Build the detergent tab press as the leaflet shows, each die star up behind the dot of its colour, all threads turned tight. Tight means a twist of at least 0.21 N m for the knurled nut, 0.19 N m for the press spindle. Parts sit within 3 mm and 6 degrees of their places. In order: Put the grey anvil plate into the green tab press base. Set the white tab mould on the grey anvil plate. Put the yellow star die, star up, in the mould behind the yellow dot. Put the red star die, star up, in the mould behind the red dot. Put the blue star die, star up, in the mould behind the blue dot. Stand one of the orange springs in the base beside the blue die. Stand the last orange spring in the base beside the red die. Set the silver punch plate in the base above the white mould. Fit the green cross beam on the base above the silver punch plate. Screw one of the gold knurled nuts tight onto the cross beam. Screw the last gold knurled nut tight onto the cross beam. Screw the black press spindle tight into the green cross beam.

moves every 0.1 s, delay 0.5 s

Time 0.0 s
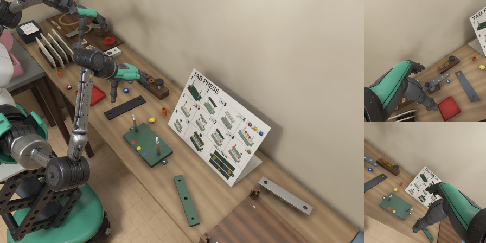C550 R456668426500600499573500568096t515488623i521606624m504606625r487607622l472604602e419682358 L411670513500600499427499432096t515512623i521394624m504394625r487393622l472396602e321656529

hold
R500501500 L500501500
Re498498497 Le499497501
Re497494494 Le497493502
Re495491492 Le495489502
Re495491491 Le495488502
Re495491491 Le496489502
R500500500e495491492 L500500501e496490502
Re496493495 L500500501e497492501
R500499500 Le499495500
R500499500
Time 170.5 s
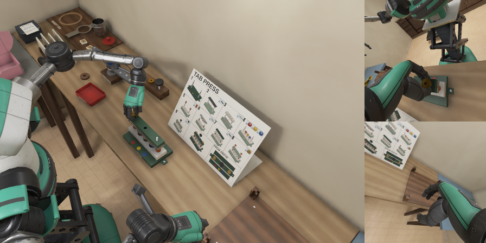C550 R502701321500600499591500541050t515514624i524579626m507579626r490540566l479539559e425688257 L449731456500600499548501588022t514473624i524437626m507435625r490458556l478458551e383681488

L500499500500443500500t501505500i499492500m500496500r500501504l500502504
L500500499500443499500t501503500i499495500l501503504
L499501499500445499500t501500500i500499500r500501506l501501505
L500499500500446499500r500501505e462495505
L500500500500450499500r500501505l500500503
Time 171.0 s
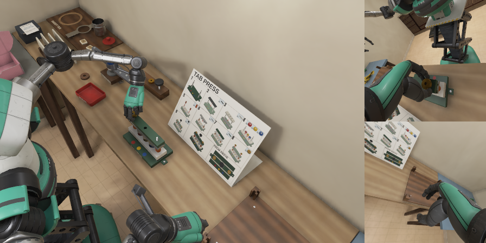C550 R502701321500600500591500541050t515514624i524579626m507579626r490540566l479539559e425688257 L449731456499600500502500600030t514477625i524432626m507430625r490458556l478458551e372681493

L500499500500454499500r500500502
L500499499500455499500r500500502l500500502
L501499499500455500500r500500501
L501499500500454500500e510488498
L501500500501451500500
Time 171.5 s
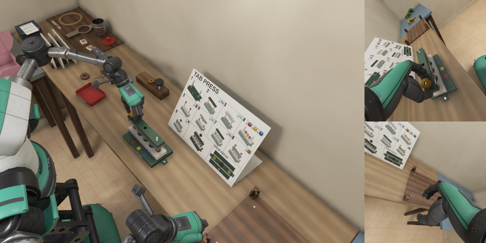C550 R502702321500600500591500541050t515514624i524579626m507579626r490540566l479539559e425688257 L449731456499600500417499556036t515479625i524427626m507428625r490460564l479461557e351680497

L501500500501448500500t500497500i500504500m500502500
L501499500500446500500t500494500i500507500m500505500e544480489
L500499500500445500500i500507500
L500499500501444501500t500495500i500507500m500505500e553484480
L500500500501443501500t500495500i500507500m500505500
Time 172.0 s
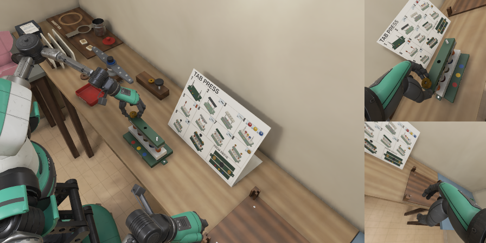C550 R502701321500600499591500541050t515514624i524579626m507579626r490540566l479539559e425689257 L449731456499600499403499475036t515479625i524428626m507428625r490460566l478461559e353675496

L500501500501444501500t500499499i499503499m500501499e548485471
L499501500500449501500t501492498i498504498m500503498r500500499l501500499e537477469
L498499500500485501500t503486496i498506498m499505498r500500497l501500497
L499499500500528501500t503481495i498509498m499507498e481493508
L498499500500551501500t502486496i499508497r500500497l501500497
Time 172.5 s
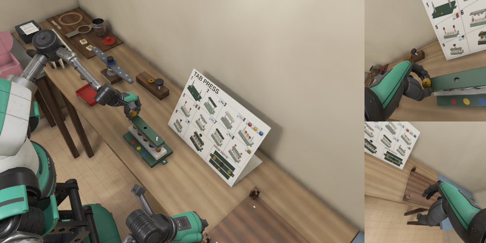C550 R502701321500600500591500541050t515514624i524579626m507579626r490540566l479539559e425688257 L450730456501600499471499404024t514473625i525436626m507434626r490460566l478461559e378667487

L498499500500556500500t500488497i499507498m500505499r500500497l500500498
L499500500500556500500t498486496i499508497m500505498r500500497l500500498
L499500500500556500500t498485495i498509497m500506497r500500497l500500498
L499500500500556500500t498484495i498510497m500507497r500500497l500499498e450522517
L498500500499554499500l500499498
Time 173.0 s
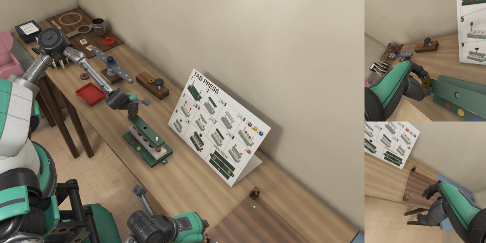C550 R502701321500600500591500541050t515514624i524579626m507579626r490540566l479539559e425688257 L450730456499600499472499404021t517472624i524436626m506435625r490460563l479461556e378661485

L498500500499551499500t498485495r500499498l500499498
L499500500499548500500
L499500500499545500500
L499499500499544499500r499499499l500499499
L500499500499544499500
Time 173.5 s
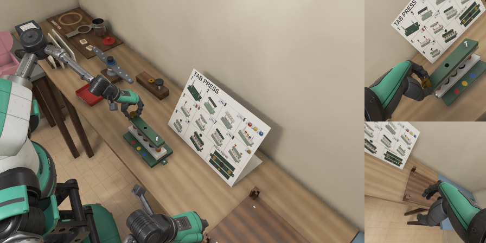C550 R502701321500600500591500541050t515514624i524579626m507579626r490540566l479539559e425688257 L449731456499600500404499474021t516471624i524436626m506434625r490460559l479460553e354672495

Re499500500 L500499501500547500500e520516501
L500499501499552500500t499485496r500498499
L500499501499555500500
L500499500499556500500
L500499500500557500500e549502487
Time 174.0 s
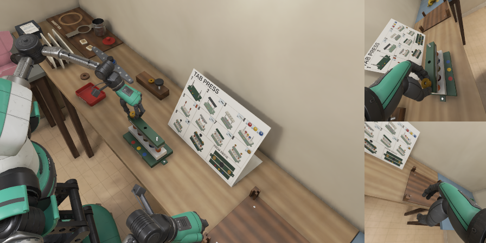C550 R502701321500600500591500541050t515514624i524579626m507579626r490540566l479539559e425688257 L449731456500600500416500554021t515471624i524437625m506434625r490459557l478458551e351678497

L500499500500557500500t499486496i499507498m500507498
L501499500500556500500t500493498i500503499m500503499e548498479
L501499499501554501500t501500500i500499500m500499500
L500499499501523501500t500501500i500499500
L500499499501479501500t499501500i500498500m500498500e485500508
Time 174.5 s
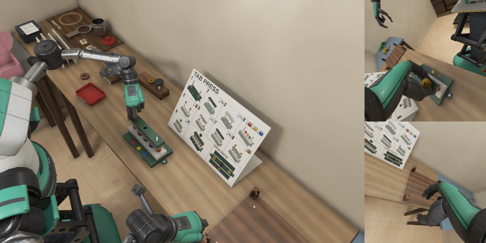C550 R502701321500600499591500541050t515514624i524579626m507579626r490540566l479539559e425688257 L449731456500600499500501600021t515471624i523437625m506434625r490457556l478458551e371683493

L499499500501452500500t498501500i500498500m500497500
L498499501500445500500t499502500i499496500m500495500e454498520
L498500500500444500500t500504500i500493500r500502503l500502504
L499500499500444500500i500495500r500503504l500501503
L500500499500444500500r500500505l501502506e452497510
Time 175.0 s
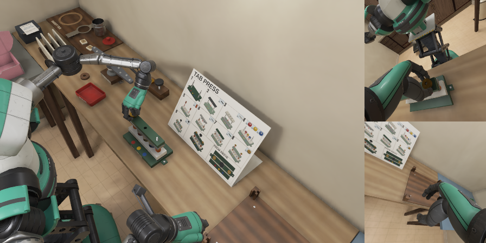C550 R503702321500600500591500541050t515514624i524579626m507579626r490540566l479539559e425688257 L450731456500600500548501588025t515475624i524435626m506433625r490457556l478458551e384683488

L500500500500445499500r500501503l501500503
L500500500500449499500r500500502l500500503
L500499500500453499500r500500502l500500502
L500499499500454499500m501500501r500500502
L500499499500454500500r500500502e496491499
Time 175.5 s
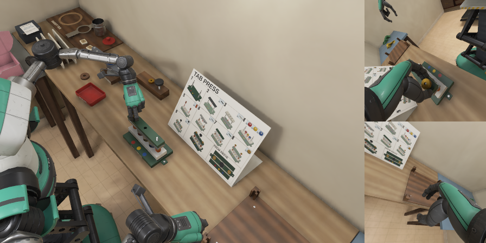C550 R502701321500600500591500541050t515514624i524579626m507579626r490540566l479539559e425688257 L449731456499600500450499587035t514478624i524428626m506428625r490459560l478460555e359682496

L501499500500453500500r500500502l501500501
L501500500501450500500r500500502
L501501500501447500500t501498500i500502500m500502500
L501499501501445500500t501495500i500506500m500506500e543482491
L501499501500444500500t500495500
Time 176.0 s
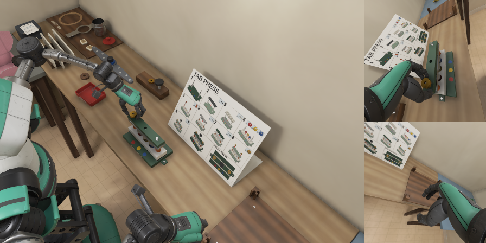C550 R502701321500600500591500541050t515514624i524579626m507579626r490540566l479539559e425689257 L449731456499600499401499516036t514479624i524428626m506428626r490459564l478460558e349680497

L501499501501443500500t500495500i500506500m500506500e554484481
L500500500501443501500t500496500i500506500m500506500
L499500499500444502500t500499500i500501500m500502499e549481471
L499501499500445502500t502492498i499503499m500504498r500500499e540469466
L499499499501460501500t503486496i499506498m499506497r500500497l500500497e527474472
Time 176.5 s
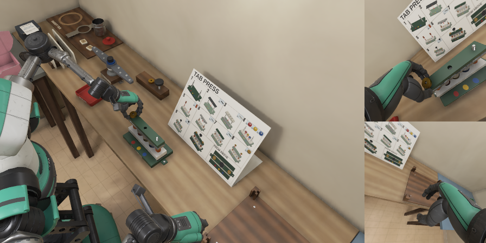C550 R502702321500600499591500541050t515514624i524579626m507579626r490540566l479539559e425689257 L449731456500600498431499427027t515475624i524433626m507433626r490459566l479460559e366672493

L500498499501482501500t503482495i499508497m499508497
Lt503484496r500500497
L499499501t503488497r500500497l501499498
Li499507498m500507498l501499498
L500499500500516501500m500506498r500500497l500499498
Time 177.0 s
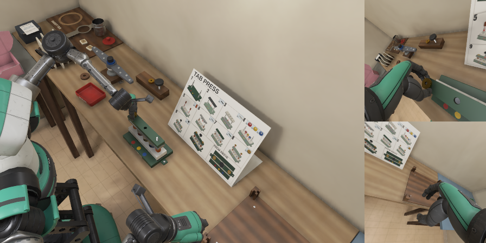C550 R502702321500600500591500541050t515514624i524579626m507579626r490540566l479539559e425688257 L450731456501600500519499402022t514473624i524435626m507435626r490459564l479460558e387662479

L500499500500538500500m500505498l500500498e475496514
L500499500500552500500t502487497r500499497l500500498
L500499500500555500500l500499498e456505524
L500499499500556500500t501485496i498508498m500506498l500499498
L500499499500556500500t501483495i498509497m500507497r499499499e448516522
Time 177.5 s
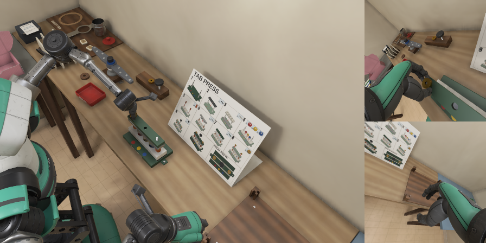C550 R502701321500600500591500541050t515514624i524579626m507579626r490540566l479539559e425688257 L449731456499600500513500401022t515473624i524436625m506437625r490459560l479459554e387661480

L499500499500555500500t501482495i498510497r499499499
L499500498499554500500
L499500498499551500500r500499499
L499500499499546500500i499511497m500508497e479513504
L499500498499544500500
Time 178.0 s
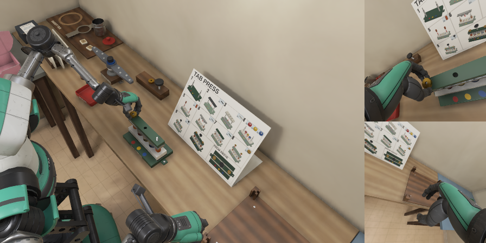C550 R502701321500600500591500541050t515514624i524579626m507579626r490540566l479539559e425688257 L449731456499600500424499435021t516472624i523435625m506437625r490458557l478458551e364665492

L499499498499543500500
L499499498499543500500e508515503
Re499500500 L499500498500546501500e518520503
L498500498500551501500
L498499499499555500500
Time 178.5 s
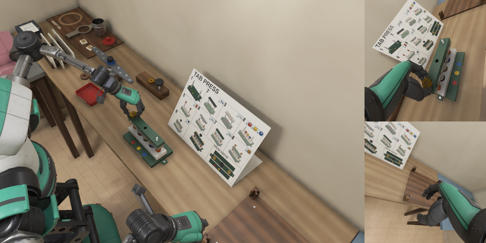C550 R502701321500600500591500541050t515514624i524579626m507579626r490540566l479539559e425688257 L450731457500600500402500521021t515472624i524435626m506436625r490457556l478458551e349674496

L498499499499557500500
L498499499500557500500
L499499499500556501500e549501484
L499499499500556501500t501490498i499506499m500505499
L499499500501556500500t500499500i500501500m500501500e546496477
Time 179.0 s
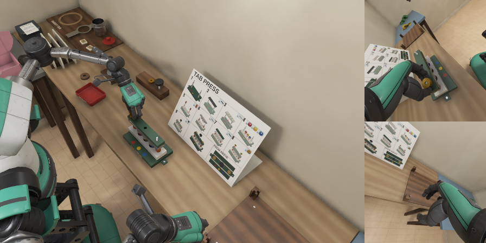C550 R502702321500600500591500541050t515514624i524579626m507579626r490540566l479539559e425688257 L450731457500600500454500589021t514472624i524435626m506436626r490457556l478458551e360682496

L498499500501535500500t500501500i500499500m500499500
L498499500501492501500i500498500m500498500
L498500501501458501500t500501500i500497500m500497500
L498500501501446500500t500501500i500497500m500496500e455501521
L499500500500444500500t501504499i500494499m500493499r500502502l500501502
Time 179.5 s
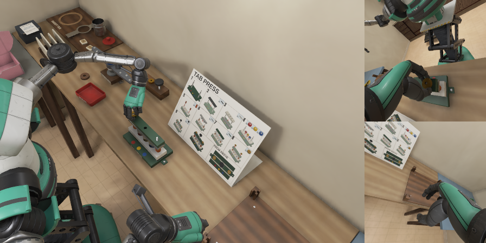C550 R502701321500600499591500541050t515514624i524579626m507579626r490540566l479539559e425688257 L450731456500600498553501585022t515473625i524435626m506436626r490457556l478458551e385683487

L500499499500443500500t501503499r500503504l500501503e449497515
L500499499500443500500t501502500i500497500r500502506l501503504
L500499499500444499500m500499500l501501505
L500500500500447499500l500500503e463494504
L500499500500451499500r500500502l500500503
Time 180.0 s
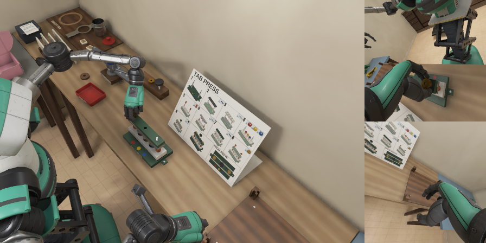C550 R502701322500600499591500541050t515514624i524579626m507579626r490540566l479539559e425688257 L449731457499600500496500600031t514477625i524431626m506431626r490458556l478459551e371683494

L500499499500454499500r500500502
L501499499500454499500r500500502
L501499499500454499500r500500502l501500501
L500499499500452499500r500500502
L500499500500448500500e529486495
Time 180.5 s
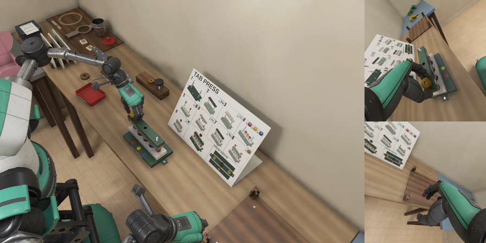C550 R502701321500600500591500541050t515514624i524579626m507579626r490540566l479539559e425688257 L449731457499600500415499552036t515479625i524428625m506428625r490460563l478460557e351680497

L501499500501444500500t500494500i500505500m500504500
L501499500501443500500e550479487
L501499500501444500500t500495500i500506500m500504500
L500499500501444501500t500495500i500506500m500504500
L500501499500444501500t501500500i500506500m500504500e551486473
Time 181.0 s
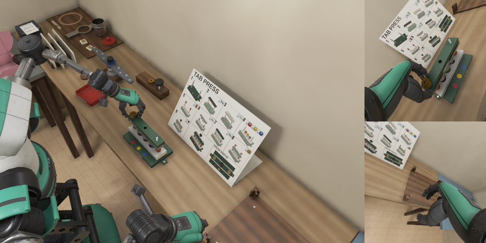C550 R502701321500600500591500541050t515514624i524579626m507579626r490540566l479539559e425688257 L449731456499600499406499467036t515479625i524428625m506428625r490460566l479461559e355677496

L500501500500444501500i500501499m500504500e543479470
L500500500501465501500t501496499i499503499m500501500
L499499499500508501500t501488497i499505498m500503498r500500498l500500499
L498499500499542501500t501482495i499508498m500506497r500500497l500500497
L498499500500554500500t500486496r500500497e458502522
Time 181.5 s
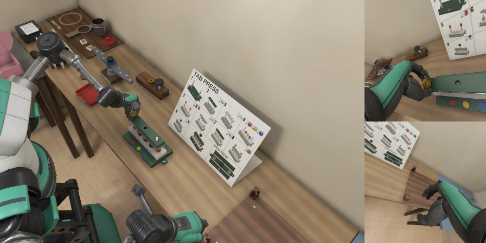C550 R502701321500600500591500541050t515514624i524579626m507579626r490540566l479539559e425688257 L450731456501600499481499402024t514473625i524435626m506433625r490460566l479461559e381668486

L498499500500556500500t498485496m500507498r500500497l501500497
L499499500500557500500t498484496i498508498r500500497e446513522
L499499500500556500500t498484495i498509497m500508497r500500497l501499498
L498499500500555499500r500500497l500500498
L498500500500553499500t498484495l500500498e460519509
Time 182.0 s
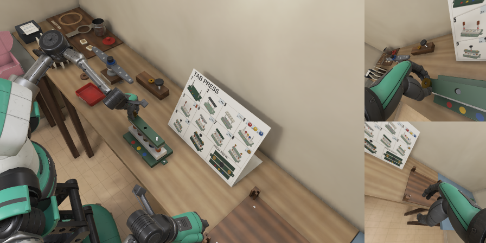C550 R502701321500600500591500541050t515514624i524579626m507579626r490540566l479539559e425688257 L450731456500600499463499407021t517471624i524436625m506434625r490460563l479461557e377666487

L498500500499550499500i499509498r500499497l500500498
L499499500499547500500
L499499501499546500500
L500500501499545499500m499510496r500499499l500499499
L500499501499547499500
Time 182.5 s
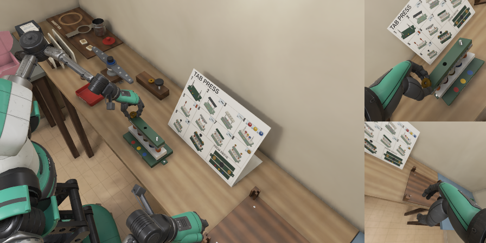C550 R502701321500600500591500541050t515514624i524579626m507579626r490540566l479539559e425688257 L449731456499600500402499482021t516470624i524436625m506434625r490460559l479461554e353674496

L500499501500551500500e527511499
L500499500499555500500m500509497r499499499l500499499
L500499500499557500500
L501499500499557500500e547502489
L501499500499556500500
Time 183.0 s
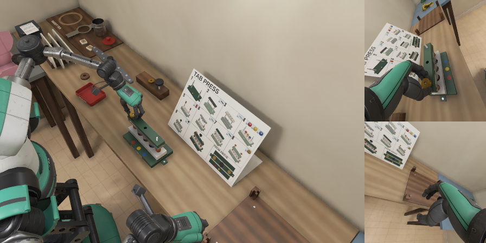C550 R502701321500600500591500541050t515514624i524579626m507579626r490540566l479539559e425688257 L449731456499600500422499562020t515470624i525437626m506434625r490459557l479459552e352679497

L501499499500556500500t499490497i499504498m500505498r500499500e550498480
L501499499500557500500t500498500i500501500m500501500r501500500
L501498499500540500500t500501500i500499500m500499500r500501500
L500499498500497501500i500499500m500498500r500501500
L500499499500461500500t499501500i500498500m500497500r499500500e472498515
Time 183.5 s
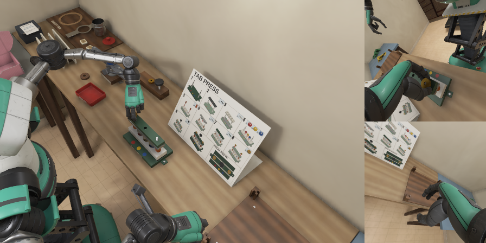C550 R502702321500600499591500541050t515514624i524579626m507579626r490540566l479539559e425689257 L449731457500600500512500599020t515471624i524438625m506434625r490458556l478458551e375683492

L498500500500446500500t499501499i500498500m500497500
L498499500500444500500t500505499i500492499m500494500r500501502l500501502
L499500500500444500500i499493499m500497500r500501506l501502505e449500516
L500499499500444499500t500503500i499495500l500501504
L500500499500445499500m501501500
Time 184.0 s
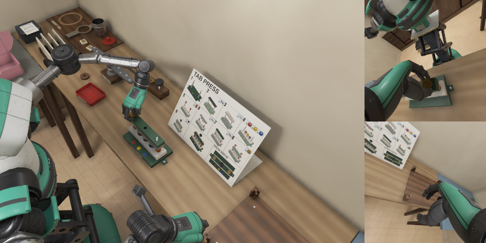C550 R503702321500600500591500541050t515514624i524579626m507579626r490540566l479539559e425688257 L450731456500600500538500593026t515474625i525435626m506432625r490459556l478458551e381682489

L500498500500447499500r500500502l500500502e462494504
L500499500499451499500r500500502
L500499499500454499500r500500502
L500501499500455500500r500500502l501500502
L501500500500455499500r500500502
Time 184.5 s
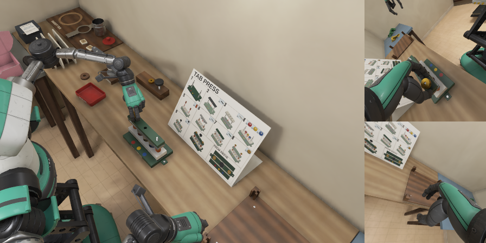C550 R502701321500600500591500541050t515514624i524579626m507579626r490540566l479539559e425689257 L449731456499600501440499580036t515479624i524428625m506428625r490459562l478460555e357682497

L501499500500454499500r500500502e512490498
L500499500500449500500l500500501
L501499500501445500500t500497500i500504500m500503500l500501501e541481492
L501500500501444500500t500496500i500505500m500504500
L501500501501444501500t500496500i500505500m500504500e553482483
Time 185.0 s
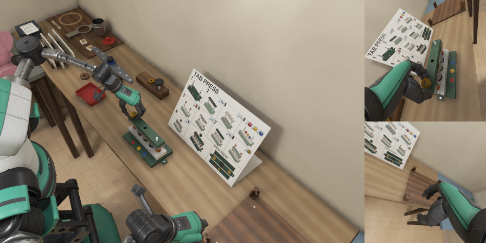C550 R502701321500600500591500541050t515514624i524579626m507579626r490540566l479539559e425688257 L449731456500600499400500506036t515479624i524428625m507428625r490460565l479460558e349679497

L500500500500444501500t500497500i500505500m500504500
L500499500500444501500t500497500i500505500m500504500e550489476
L499500499500444502500t500497500i500503500m500505500e546482470
L499500499501450502500t501500500i500501500m499500500e536474468
L500499499501471501500t502493499i499504499m500502499r500500499l501500499
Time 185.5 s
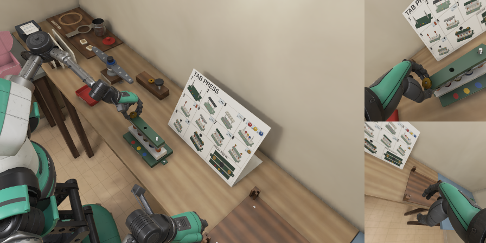C550 R502701321500600500591500541050t515514624i524579626m507579626r490540566l479539559e425688257 L449731456500600499439499420028t515476624i524432625m507432625r490460566l478461559e369671492

Lt502486497i499507498m500506498r500500497l501500497
Lt501488497m500507497
L498499500500500501500t500492498i499506498r500500497l501500497
Lt500491497r500500497l501499497
L499499500500506500500t501488497i498507498
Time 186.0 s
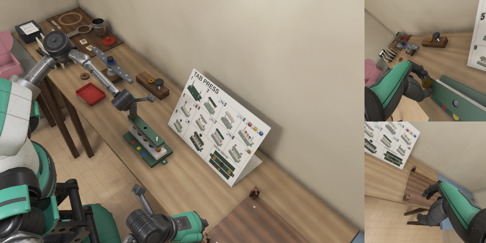C550 R502702321500600500591500541050t515514624i524579626m507579626r490540566l479539559e425688257 L450731456500600500521500402024t515473624i524435626m506433626r490460566l479461559e388662479

L499499500500527500500t501486496m499507497r500500497l500500498e483495509
L499499500500546500500l500500498
L498499500500555500500t499491497i499505498m500505498r500499497e458501523
L498499500500556500500t499489497i499506498l500499498
L499499500500556500500t498487497i499508498m500506498r500499498
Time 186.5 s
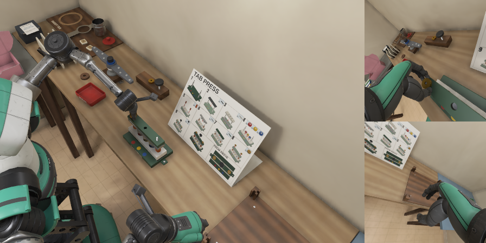C550 R502702321500600500591500541050t515514624i524579626m507579626r490540566l479539559e425688257 L450731456500600500519500402022t516472624i524436625m506435625r490460561l479460554e388662479

L499499499500556500500m500507498r500499498l500499499e448518520
L498499499500555500500l500499499
L498500500499553500500t499486496i499509497m500509497r499499499
L499500500499549500500i499510497r499498499l500499500
L499500500499546499500
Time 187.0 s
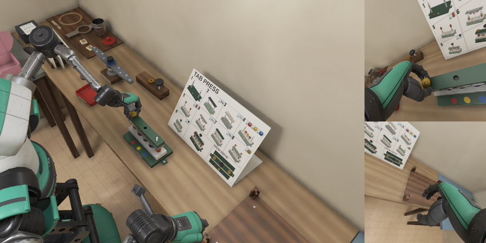C550 R502701321500600500591500541050t515514624i524579626m507579626r490540566l479539559e425688257 L450731456499600499431499427021t517472624i523436625m506435625r490459557l479460552e367665491

L499500500499544499500e492509502
L499500500499543500500
Re500500499 L500499500499544500500e512517503
Re500500499 L499499500499548500500e522523502
L499500500499553500500
